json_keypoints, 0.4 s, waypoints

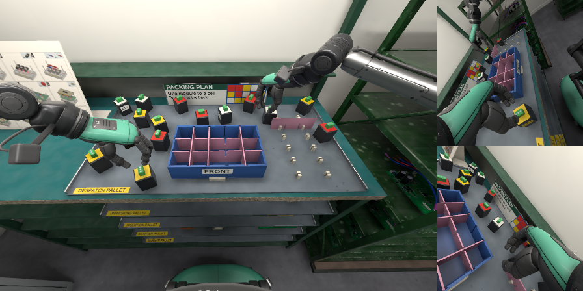R 560 -156 148, 4 2 -100, 86 50 5, 22, tips 15 28 124, 24 65 125, 6 65 125, -10 41 66, -22 39 59. L 373 206 122, -1 1 -100, -40 92 1, 25, tips 15 -27 124, 23 -67 125, 6 -67 125, -10 -41 66, -21 -39 59. Base. Head -1 43. Camera 125 -1 461, 66 -1 -75, -1 -100 0
{"right": {"points": [554.8, -158.6, 267.5, 542.1, -166.2, 146.6, 578.0, -145.2, 148.7], "thumb": [14.9, 28.4, 124.3], "index": [23.8, 64.7, 125.3], "middle": [6.0, 65.3, 125.4], "ring": [-9.9, 40.6, 66.1], "little": [-21.6, 39.0, 59.5]}, "left": {"points": [373.7, 205.4, 241.9, 364.1, 226.9, 122.1, 382.0, 185.7, 121.7], "thumb": [14.7, -26.9, 124.5], "index": [23.3, -66.9, 125.5], "middle": [6.4, -66.8, 125.4], "ring": [-9.6, -40.5, 65.6], "little": [-21.5, -39.1, 59.4]}, "base": [0.0, 0.0, 0.000], "head": [-0.013, 0.749]}

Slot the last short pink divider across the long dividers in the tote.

{"right": {"points": [598.4, -285.5, 253.7, 585.1, -287.3, 132.6, 626.8, -285.3, 135.3], "thumb": [15.1, 28.5, 124.5], "index": [24.0, 65.0, 125.2], "middle": [6.0, 65.6, 125.4], "ring": [-10.0, 40.9, 65.8], "little": [-21.4, 39.0, 59.6]}, "left": {"points": [373.7, 205.5, 241.8, 364.1, 227.0, 122.0, 382.0, 185.8, 121.6], "thumb": [14.7, -27.0, 124.5], "index": [23.7, -67.3, 125.8], "middle": [6.4, -66.1, 125.6], "ring": [-9.7, -40.6, 65.5], "little": [-21.2, -38.4, 58.7]}, "base": [0.0, -0.1, 0.000]}
